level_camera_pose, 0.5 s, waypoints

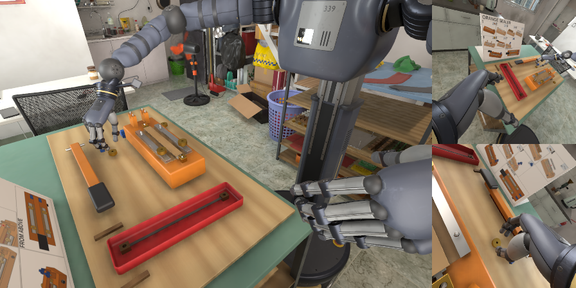R -347 381 620, 1 100 1, -34 1 -94, 32, tips 14 23 124, 24 70 125, 6 70 125, -10 40 66, -21 39 60. L 147 187 214, -19 57 80, 92 -18 34, 96, tips 15 12 123, 21 -106 124, 4 -106 125, -13 -107 122, -28 -104 102. Base. Camera 441, -2 54 84, 100 3 0
R413595405501600501466501406032t500500500i500500500m500500500r500500500l500500500 L537547303481557580592482534096t500500500i500500500m500500500r500500500l500500500 B500500500

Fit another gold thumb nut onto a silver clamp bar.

R412597405500600500470500404032m501500500 L537546303481557580592482534096
